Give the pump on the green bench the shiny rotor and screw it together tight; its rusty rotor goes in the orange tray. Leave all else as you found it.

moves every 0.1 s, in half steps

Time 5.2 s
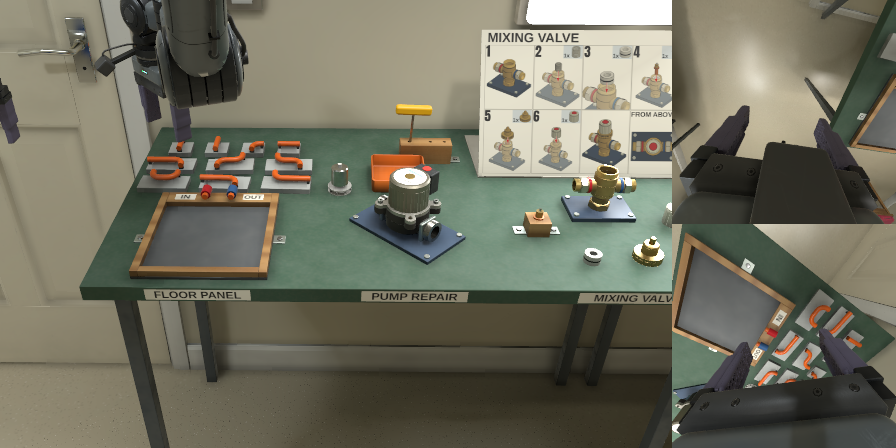C535 R424637522500600502433498574094e458574440 L348633507500600500600500498094e345583416

R494506490
R498502499498500499500
hold
hold
hold
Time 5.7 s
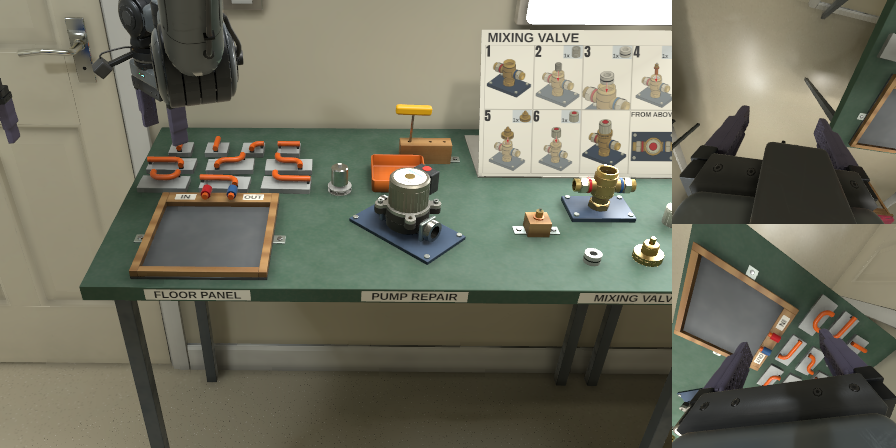C535 R423637521500600500433500574094e457574441 L348633507500600500600500498094e345583416

B501498500
R500498500 B503492500
B506485500
R504500500 B510477500
B513469500
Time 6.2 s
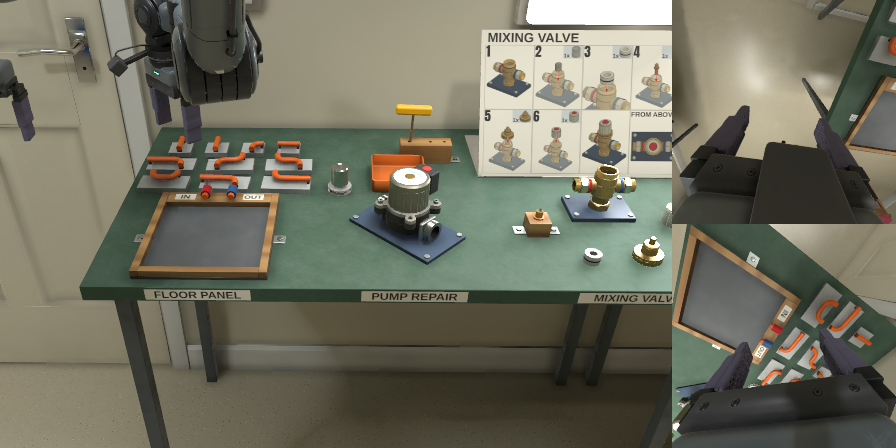C535 R430637523500600500433500574094e463574443 L355633510500600500600500498094e351583419

B516462500
B518457500
B520452500
B522447500
B524443501
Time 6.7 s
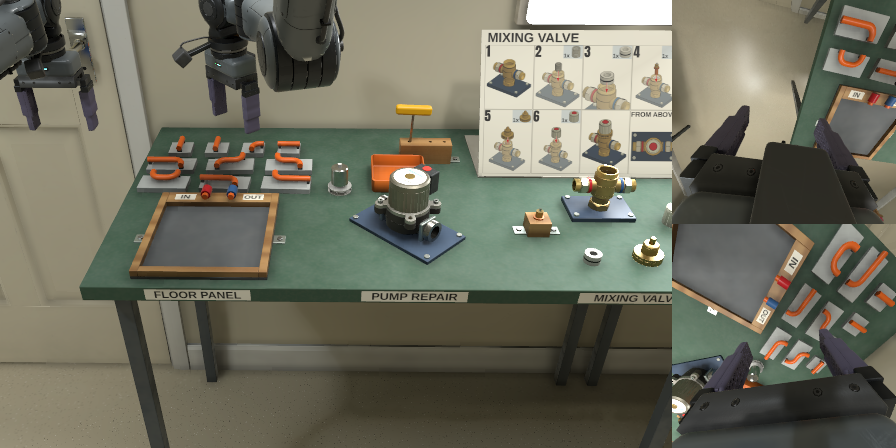C535 R457637534500600500433500574094e488574453 L382633520500600500600500498094e375583429

B526439501
B526437500
B526436500
B527436500
B527437500
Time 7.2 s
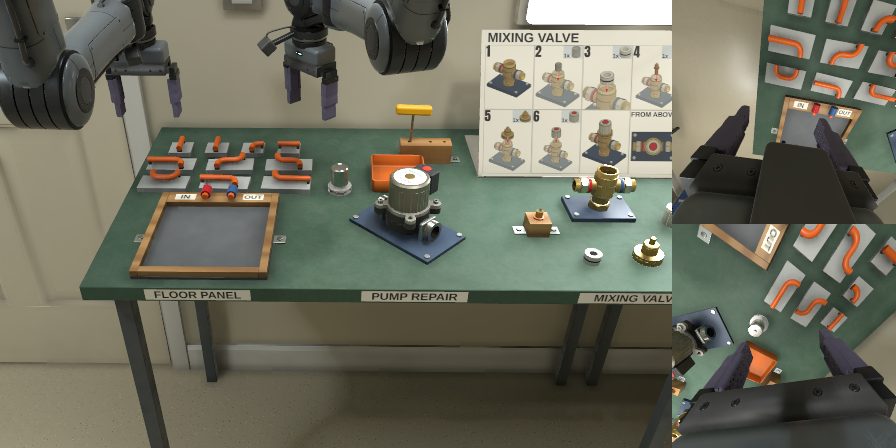C535 R492637548500600500433500574094e523574467 L417633534500600500600500498094e410583442

B526439500
B525441500
B523444500
B522448500
B520453501
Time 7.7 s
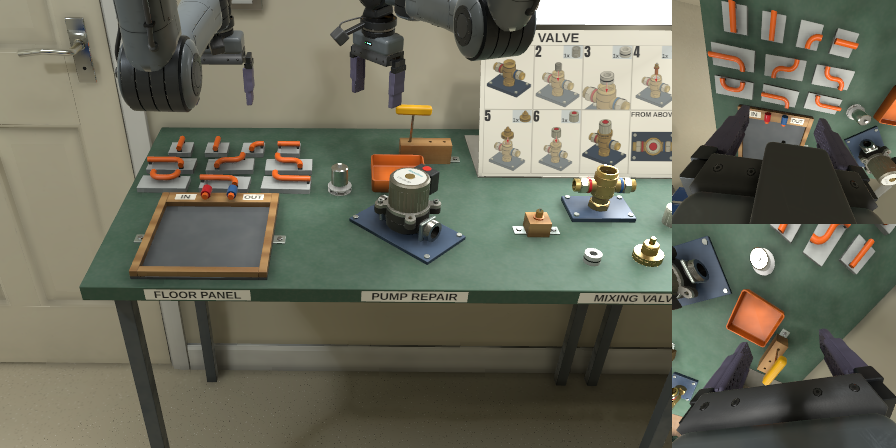C535 R523637561500600500433500574094e555574480 L449633547500600500600500498094e442583455

B517458501
B514465500
B512472500
B509479500
B506486500
